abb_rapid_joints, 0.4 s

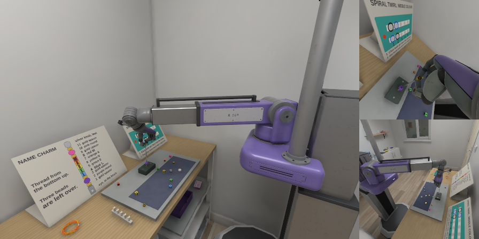R joints -31 88 177 -33 -105 114, 633 232 980, 0 0 -100, 6 -100 0, 0, tips 17 35 104, 19 60 104, 6 35 84, -8 31 76, -18 32 68. Torso joints 701. Camera 37 866 1398, 49 -82 -30, -86 -51 0
MoveAbsJ [-31.2,88.3,177.3,-33.3,-105.1,113.9], vmax, fine, tool0;
g_MoveTo 0.0;
Set_thumb [17.2,35.0,104.1];
Set_index [18.6,60.4,104.1];
Set_middle [6.3,35.4,83.7];
Set_ring [-8.4,30.6,75.6];
Set_little [-17.7,31.7,67.8];
Set_torso [700.9];

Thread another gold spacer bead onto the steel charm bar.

MoveAbsJ [-31.3,87.5,178.0,-33.1,-104.4,114.4], vmax, fine, tool0;
Set_thumb [17.2,35.7,103.7];
Set_index [18.5,59.7,103.2];
Set_middle [6.2,35.3,83.6];
Set_ring [-8.6,30.1,75.1];
Set_little [-17.4,32.1,68.5];
